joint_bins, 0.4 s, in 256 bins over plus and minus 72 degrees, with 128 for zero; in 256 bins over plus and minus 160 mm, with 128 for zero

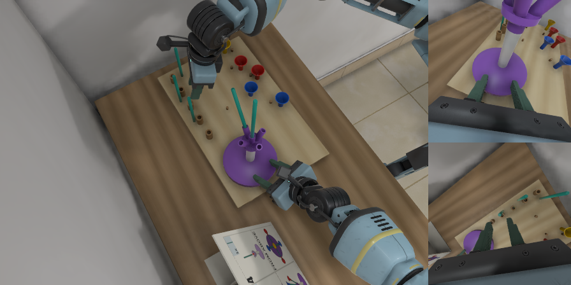R joints 137 43 -100 65 -85 83 -148, 668 -374 187, 27 1 -96, -18 -98 -6, 31. L joints 127 6 -117 87 67 -17 39, 560 -156 49, 33 -71 -62, -91 -41 0, 50. Torso joints 378. Base. Camera 738 106 973, -8 -38 -92, -94 33 -6

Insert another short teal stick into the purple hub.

126 125 126 125 125 128 127 73 128 128 128 128 128 128 128 115 128 128 128 128
